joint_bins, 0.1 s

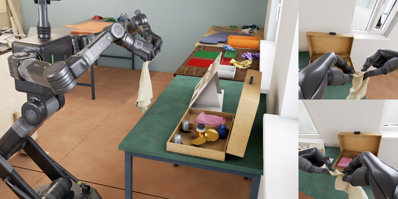R joints 96 33 -65 100 74 -66 85, 528 6 1189, 0 70 -71, 100 -1 -1, 0, tips 15 36 126, 25 50 126, 5 52 126, -10 43 56, -22 41 51. L joints 101 48 -73 103 87 -55 76, 527 71 1190, 0 -73 -68, -100 0 0, 0, tips 14 -43 125, 24 -50 125, 8 -50 126, -10 -43 56, -22 -42 51. Torso joints 283. Base. Camera 930 -1431 1556, -24 90 -36, 96 27 2

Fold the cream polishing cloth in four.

128 128 128 128 128 128 128 0 128 128 128 128 128 128 128 128 128 128 128 128 128 128 128 128 128 128 128 128 128 128 0 128 128 128 128 128 128 128 128 128 128 128 128 128 128 128 128 128 128 128
